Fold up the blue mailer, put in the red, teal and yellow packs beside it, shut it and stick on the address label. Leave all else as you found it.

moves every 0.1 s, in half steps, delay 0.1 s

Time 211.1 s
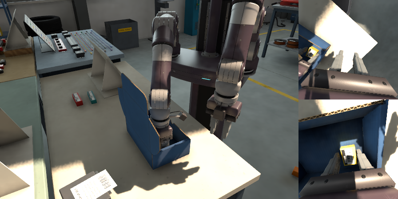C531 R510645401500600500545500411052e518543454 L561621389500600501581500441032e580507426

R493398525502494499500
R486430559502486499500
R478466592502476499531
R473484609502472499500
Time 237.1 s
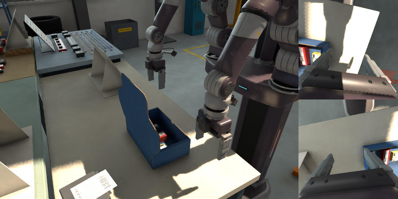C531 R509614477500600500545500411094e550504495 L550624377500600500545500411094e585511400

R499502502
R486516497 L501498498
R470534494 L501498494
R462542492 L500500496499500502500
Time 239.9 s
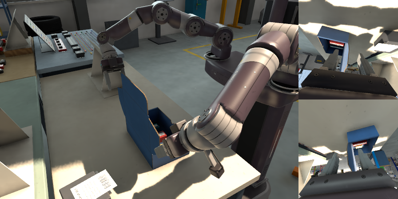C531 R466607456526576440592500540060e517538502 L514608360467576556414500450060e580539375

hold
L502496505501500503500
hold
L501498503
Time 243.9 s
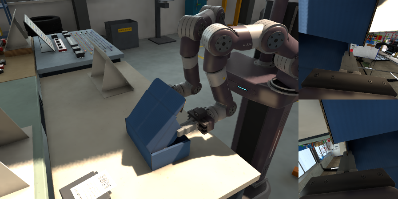C531 R499621443410510458542497409002e545547459 L524622394413511452548503413002e559548421

R510522507503496499500 L509516505496504498500
R506518505
L501504503
hold
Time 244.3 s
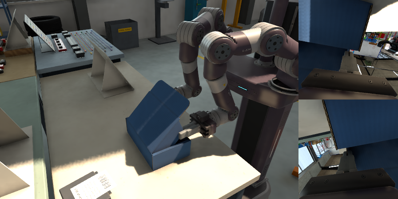C531 R500623444411507456544498410002e543552459 L526624394412508454547502412002e558554420

hold
R503506504505498494526
R501504503508496493500
hold
R503496504
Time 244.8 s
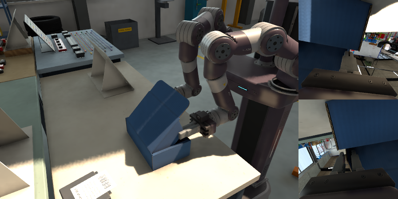C531 R500624444411511455545500411028e543551460 L526624394412509454547502411002e558554420

R518486509505500491500
R534476517507500486500
R541472521509500482500
R534476526511500479500
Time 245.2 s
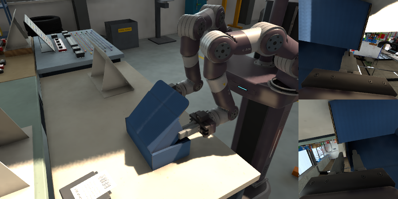C531 R504621446412518455546500411028e545545461 L526624394412509454546501411002e558553420

R502480546509490469500
R470482568506478458500
R459478576504470453500
R464468567504466453500
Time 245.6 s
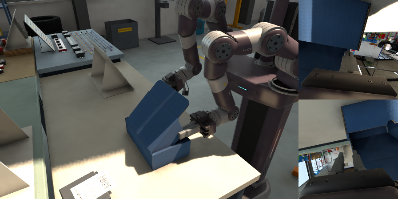C531 R504617455423540451552495414028e540527478 L526624394412509454546501411002e558553419

R472452537504466453500
R476436508501466453500
R480428486502468456500
R484426474502468456500
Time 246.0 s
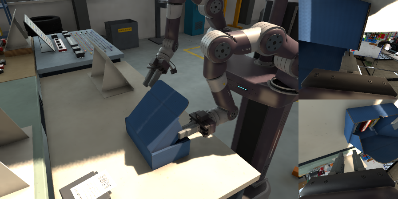C531 R498608463455562435566474430028e545506504 L526624394412509454546501411002e558553420

R499434453507472456500
R518446429515478458500
R537460409520484465500
R552478403522490475540
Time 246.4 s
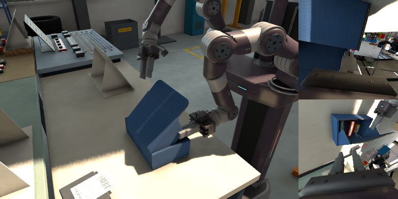C531 R498594453490574433568456441028e550501503 L526624394412509454546501411002e558553420

R556486403517496484540
R554486406512498490540
R551486407505498494525
R551488409501498498500
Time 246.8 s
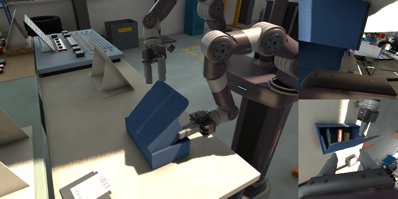C531 R509591432504583444564455438079e554501492 L526624394412509454546501411002e558553420

R551490412
R551492418
R545502447
R535516484
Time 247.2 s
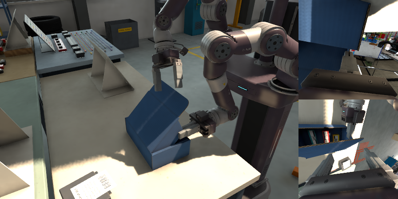C531 R519589414505584445564456437093e559502484 L526624394412509454546501411002e558553420

R522516505
hold
R504502502
hold
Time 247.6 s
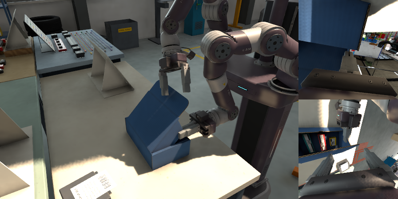C531 R524591412505583445564455438093e560502483 L526624394412509454546501411002e558553420

L503500499503500499526
R504500504 L502500501502500496500
R507504508 L503496504500502496500
R509504509 L502494505500502496500
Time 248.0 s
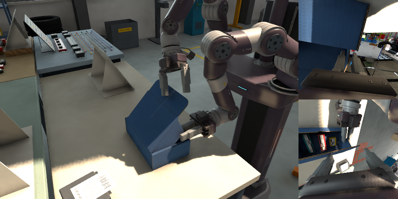C531 R524592412505583445564455438093e560502483 L526625394412511454546501411028e559553419

hold
L514490507503500495500
L530478515505500489500
L539472520508500484500
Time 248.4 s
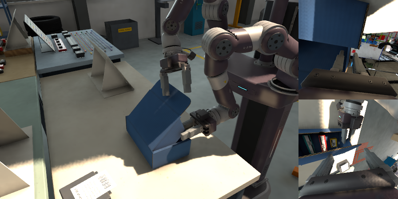C531 R525593413505583445564455438093e561501483 L527624395412514455545500411028e559550420

L541474521510500480500
L540480487517508475500
L541482442529520470500e597390354
R507506499e500502500 L534482419537530467500e652376337
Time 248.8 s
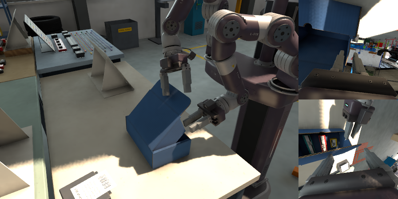C531 R525592413505583444564455438093e561501483 L535619397414531459543501410028e565536418

R516516504e499498497 L530480419537536467500e667386383
R523524512 L509480428534540468500e626420429
R525530517 L479484440531544469500
R523534516 L450490448529544470500
